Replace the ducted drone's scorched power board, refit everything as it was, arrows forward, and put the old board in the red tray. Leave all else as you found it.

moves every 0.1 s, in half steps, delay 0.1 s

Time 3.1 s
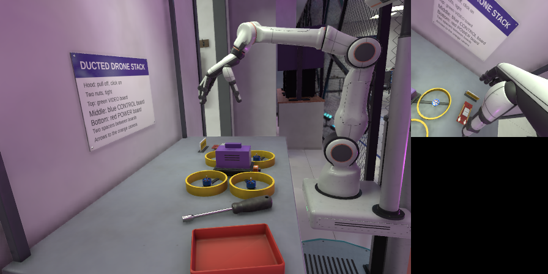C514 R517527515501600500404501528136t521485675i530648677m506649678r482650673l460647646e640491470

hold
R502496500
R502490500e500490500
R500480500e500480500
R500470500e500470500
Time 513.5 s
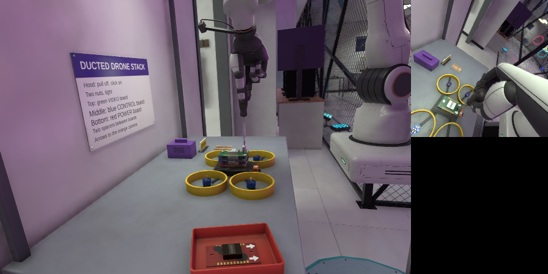C514 R532518453498600501550500587026t522542676i534590678m509590678r486560579l469560572e618431436

R500502500496610497500
R500502502496608497500
R502502502496610499500
R502502502496608499500
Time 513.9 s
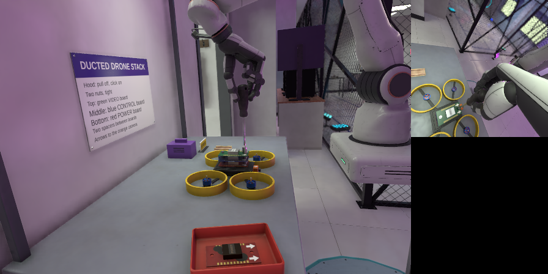C514 R532518453499600502598500522026t522542676i534590678m509590678r486560579l469560572e602436440

R504502501494602499500
R504502503494596501500
R504500503496586501500
R502500500498568502500
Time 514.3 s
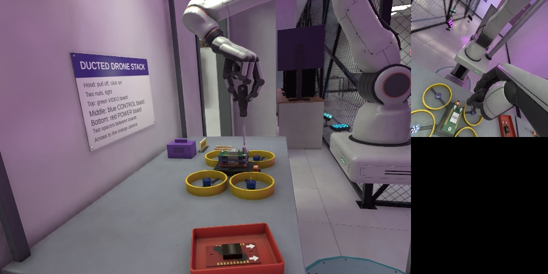C514 R533518453500600501586500449026t521542676i534590678m509590678r486560579l469560572e601437447

R502500500498544502500t501508498i499496499m500496498
R502500500497512504500t499500500i500499500m500499500
R502502500497488504500t500499500i500501500m500501500
R502502498498476502500t500499500i500502500m500502500
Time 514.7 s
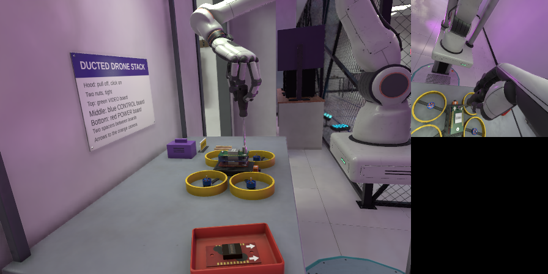C514 R533518453500600501571500430028t521541676i534590678m509590678r486560579l469560572e603436448

R502502498500464500500t500499500i500503500m500503500
R502500498500450500500t500498500i500503500m500503500
R500500498500432500500t500492500i500508500m500509500r500500504l501498505
R500500498500410500500t500493500r500498505l500498504
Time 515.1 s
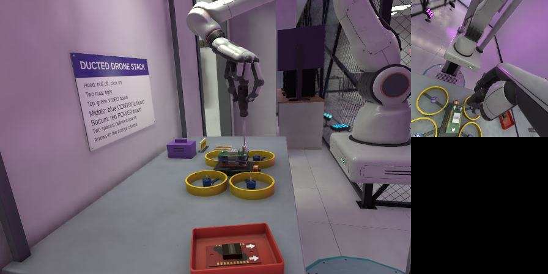C514 R533519453500600500586500449032t521539676i534593678m509593678r486560579l469560572e601437447

R503500496502398500500r500497510l501497508
R503498496502394500500l500499505
R503498496502394498500r500500505l500500505
R502498498502396498500r500500503l501500502
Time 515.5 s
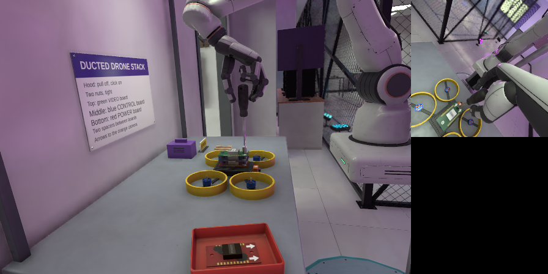C514 R532519453499600500598501519046t521533676i534600678m509601678r486557589l469556580e603436440

R504498499502396500500r500500503l501500502
R504496499502394500500l501500502
R504496499502396500500r500500502l500500502
R504496499502396500500l500499502
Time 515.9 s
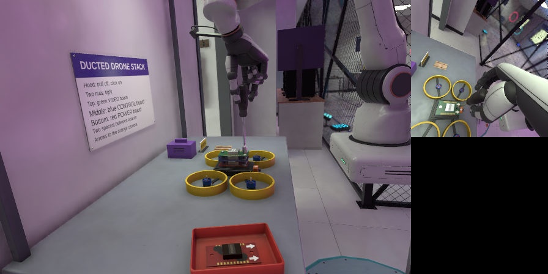C514 R532519453500600500548500588047t521532676i534600678m509601678r486558593l469557583e622429436

R504496499500394502500
R504496501500394502500l501499501
R504494501502394502500
R504494501502396502500
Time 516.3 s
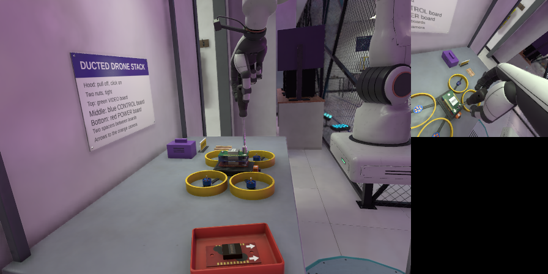C514 R532519453501600500471501596047t521532676i534600678m509601678r486557594l470555585e647428441

R504496501501408504500
R504496503499426504500
R502496502499442504500
R502498502499446504500
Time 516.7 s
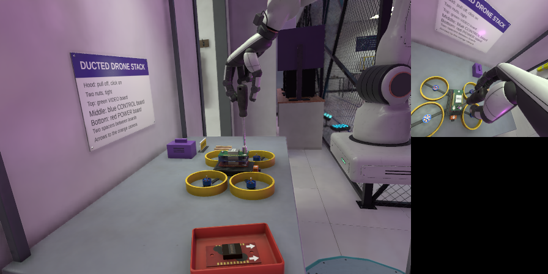C514 R533519452501600500420501560047t521532676i534600678m509601678r486557594l470555585e662430440

R502498502500450502500
R502496502500456502500
R500496502500458502500
R502498502500458502500
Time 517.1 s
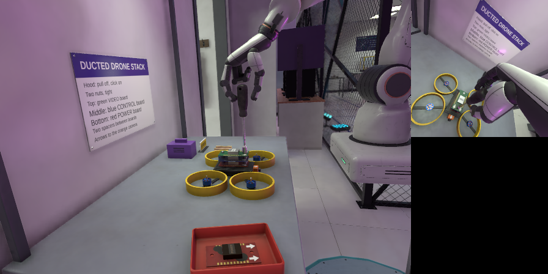C514 R533519452501600500404501528047t521532676i534600678m509601678r486557594l470555585e665431436

R501498504500458502500
R499498504500458502500
R500498502498456502500
R500500502498456502500
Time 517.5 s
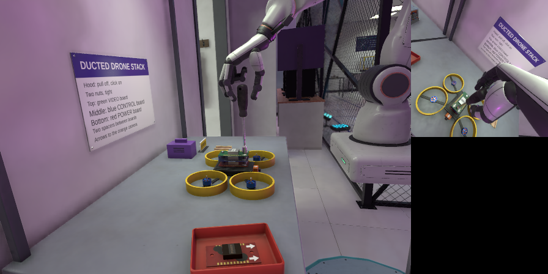C514 R533519452500600501400500496047t521532676i534600678m509601678r486557594l470555585e662431433

R500500502498456502500
R500498502500456500500
R500498502500452500500
R500498500498444500500
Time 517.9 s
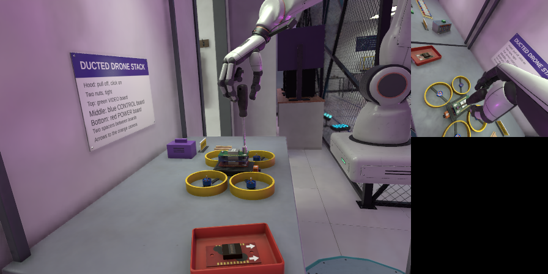C514 R533519452500600501407500464047t521532676i534600678m509601678r486557594l470555585e654429434

R500500502498438500500
R500502502498432500500
R500502502500422500500
R502502502500414498500t500503500i500497500m500497500
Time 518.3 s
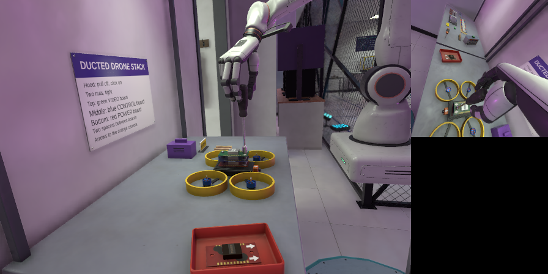C514 R533519452499600501436500423047t521532676i534600678m509601678r486557594l470555585e639428440

R502502500501406496500t500505500i500496500m500496500
R500502500499404496500i500496500m500496500
R498502500499422496500t500501500i499500500m500500501
R500502500499444496500t500504500i500498500m500498500r500500498l500500498
